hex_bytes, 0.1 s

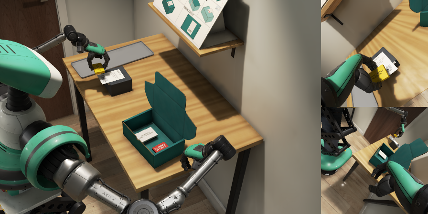R 132 1114 922, 0 100 1, -66 -1 75, 26, tips 14 27 125, 24 67 125, 6 67 126, -10 41 66, -21 39 59. L -267 1126 1551, 1 100 1, -94 1 -33, 39, tips 14 -15 124, 24 -69 125, 6 -69 125, -10 -42 56, -22 -42 51. Base. Camera 1255, 1 66 75, 100 -2 0

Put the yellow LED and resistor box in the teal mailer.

800800800800800800BBB8008008008008008008008008008008008008008008009117A88067F98118E2BEB800800800800800800800800800800800800800800800800800800
